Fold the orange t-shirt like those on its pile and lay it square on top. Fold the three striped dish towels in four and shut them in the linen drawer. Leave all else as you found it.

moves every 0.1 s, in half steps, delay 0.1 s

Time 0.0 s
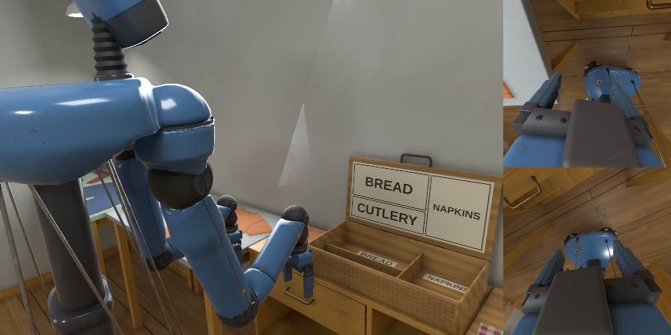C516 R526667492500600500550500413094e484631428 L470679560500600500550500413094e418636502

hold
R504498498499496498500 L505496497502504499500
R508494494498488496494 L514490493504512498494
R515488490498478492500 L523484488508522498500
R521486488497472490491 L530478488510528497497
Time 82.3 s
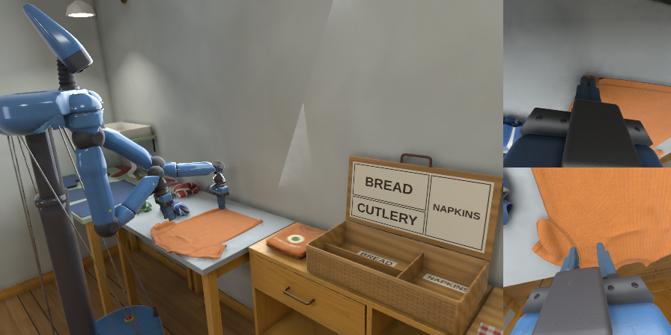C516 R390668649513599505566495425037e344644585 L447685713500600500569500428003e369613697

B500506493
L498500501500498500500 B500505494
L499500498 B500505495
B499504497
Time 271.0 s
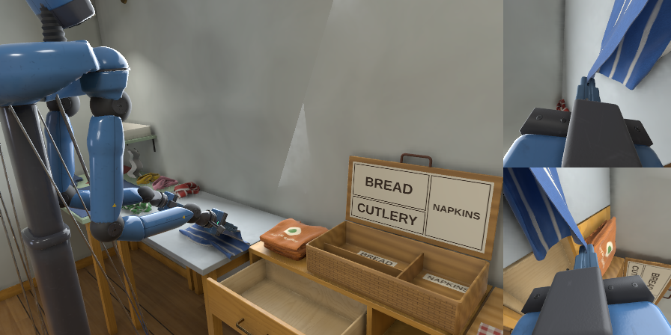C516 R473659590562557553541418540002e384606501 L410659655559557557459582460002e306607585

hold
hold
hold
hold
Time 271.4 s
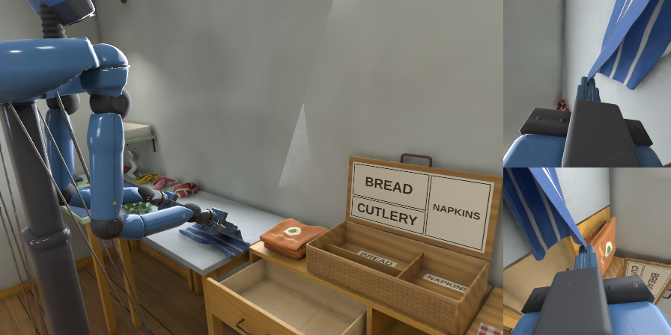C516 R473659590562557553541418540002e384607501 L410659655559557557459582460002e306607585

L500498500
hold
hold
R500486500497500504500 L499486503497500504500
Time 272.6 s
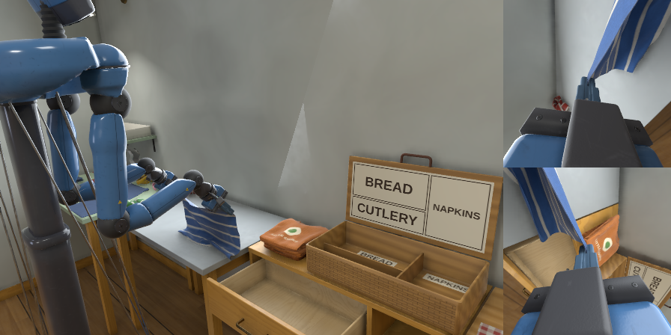C516 R470639588549577541555436554002e388607505 L406639653546577544444564446002e311608587

R474448475491500509500 L475448477491498509500
R471452474491500509500 L471450474492498511500
R473452473489500510500 L473450473492500511500
R473452473490500512500 L472454471489500510500
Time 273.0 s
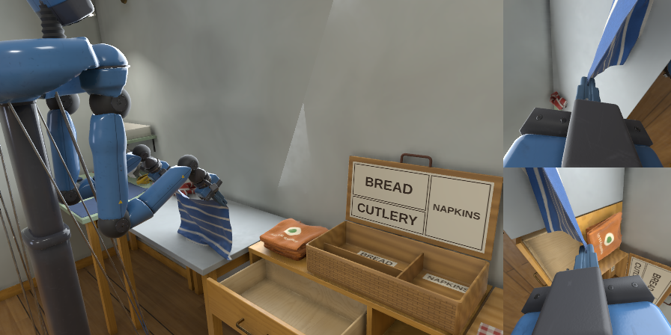C516 R463626581543583535559445559002e389608506 L399626647539583539440555442002e313608588

R471454472492500511500 L471454472489500510500
R470456470491500509500 L468456471492500511500
R469458469491500509500 L467458470493498508500
R473468473492500506500 L474468475495498507500
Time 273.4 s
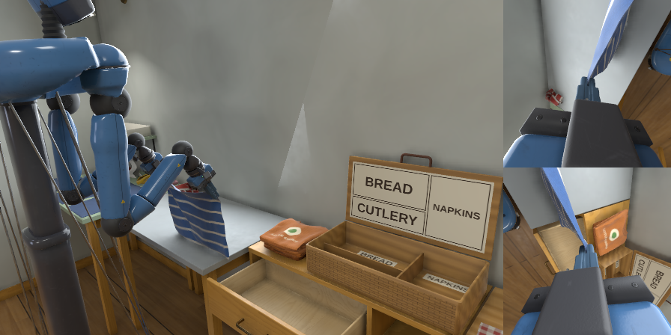C516 R457616575537588529563453562002e390608508 L393616640534588533437547439002e314608589

R482480482496502504500 L482478482494500505500
R494490492
R499498498498500501500 L497498499
hold
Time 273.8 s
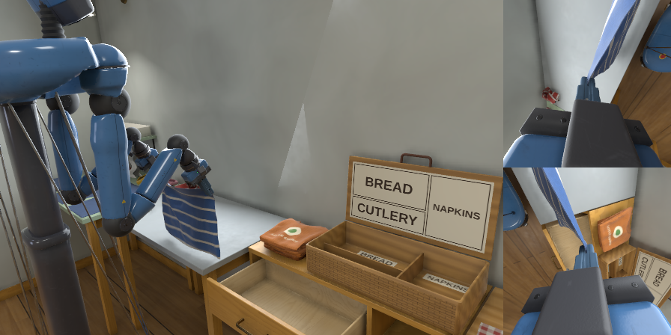C516 R454613572535589527564455562002e390608508 L390613638532590531436544437002e315608590

L500500500
R500498500
hold
hold
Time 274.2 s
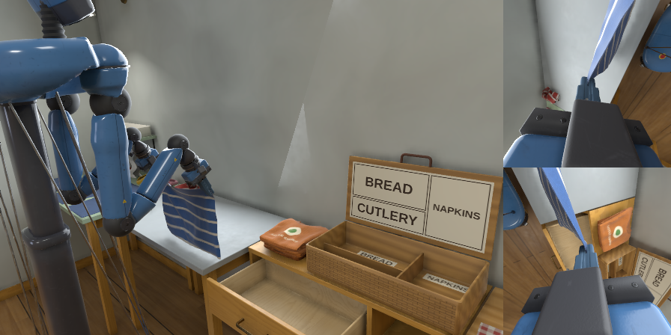C516 R454613572535589527564456563002e391608508 L390613638532590531436544437002e315608589

hold
hold
hold
hold
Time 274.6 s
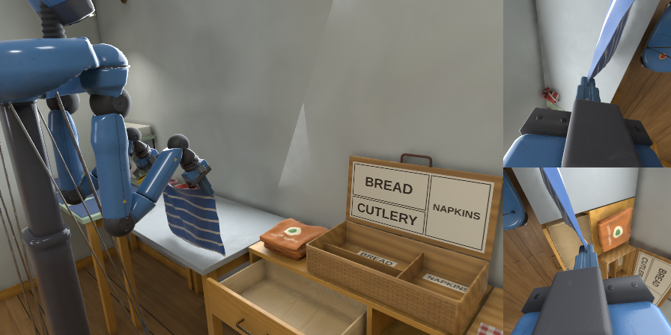C516 R454613572535589527564456563002e391608508 L390613638532590531436544437002e315608589

hold
hold
hold
hold
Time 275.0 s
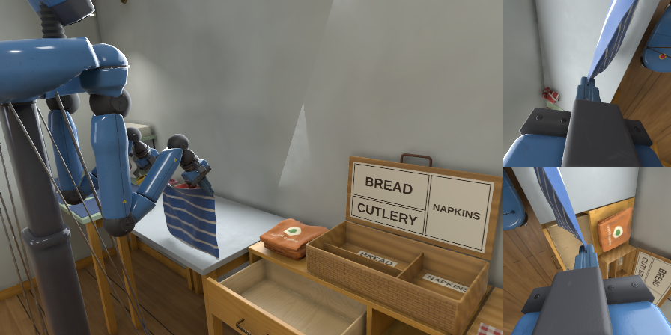C516 R454613572536589527564456563002e391608508 L390613638532590531436544437002e315608589

hold
hold
hold
hold
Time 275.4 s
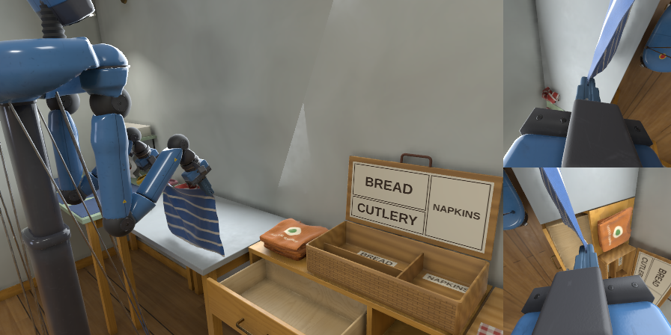C516 R454613572535589527564456563002e391608508 L390613638532590531436544437002e315608589

hold
hold
hold
hold
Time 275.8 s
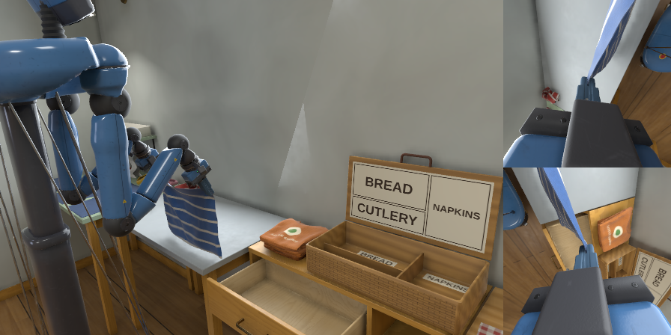C516 R454613572536589527564456563002e391608508 L390613638532590531436544437002e315608589

hold
hold
hold
hold
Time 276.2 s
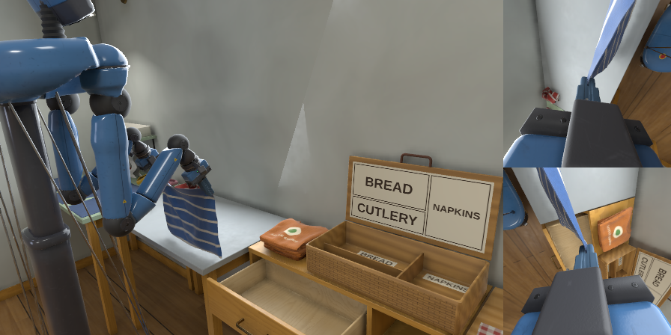C516 R454613572536589527564456563002e391608508 L390613638532590531436544437002e315608589

hold
hold
hold
hold
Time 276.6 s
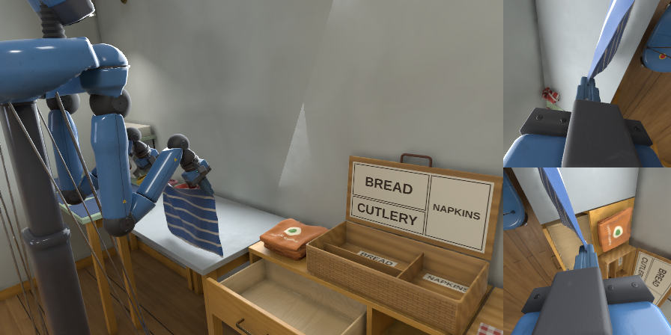C516 R454613572535589527564456563002e391608508 L390613638532590531436544437002e315608589

hold
hold
hold
R500502500 L500500500
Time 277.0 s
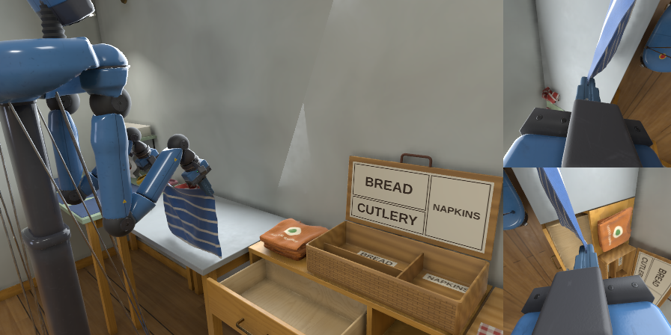C516 R454613572536589527564456563002e391608508 L390613638532590531436544437002e315608589

R501508502 L503508501
R504516504 L504518504
R509524509 L509526509
R512530512 L512528512
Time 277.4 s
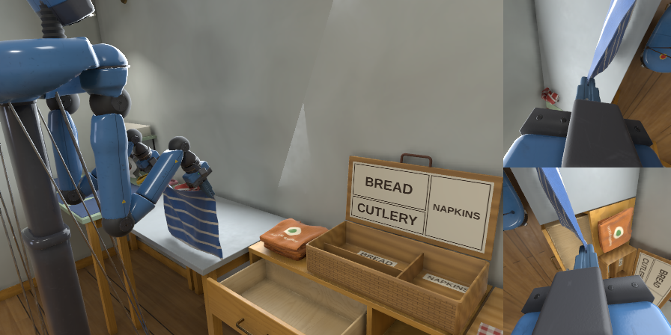C516 R455616573535590527564456563002e390608508 L391617639532590531436544437002e315608589

R517526516 L517524516
R521518521 L522518522
R526510525 L526512525502500499500
R529506526502500499500 L527508527
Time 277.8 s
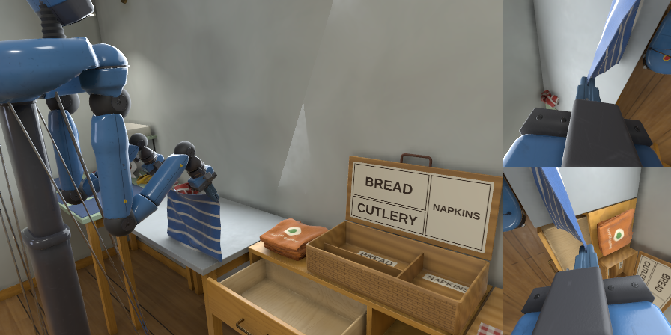C516 R460621578535590527564456563002e393608511 L396621643532590531436544438002e318608591

R529508526 L527506527502500499500
R526508525502500499500 L526508525
R523510524 L523512524502500499500
R523514524501500497500 L523514524
